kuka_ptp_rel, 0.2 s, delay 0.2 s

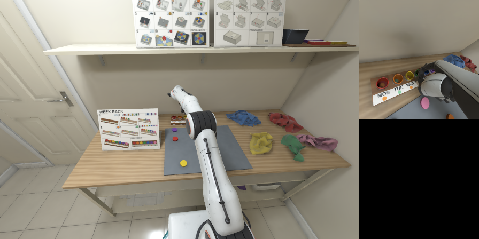R joints -8 51 54 -48 74 51, 837 31 93, -8 12 -99, 59 -79 -15, 0, tips 46 111 134, 40 156 172, 8 57 91, -14 54 84, -31 53 77. Torso joints 458. Base. Camera 28 149 736, 77 -7 -63, -9 -100 0

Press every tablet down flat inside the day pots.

PTP_REL {A1 -1.00, A2 0.17, A3 0.83, A4 0.25, A5 -1.52, A6 0.51}
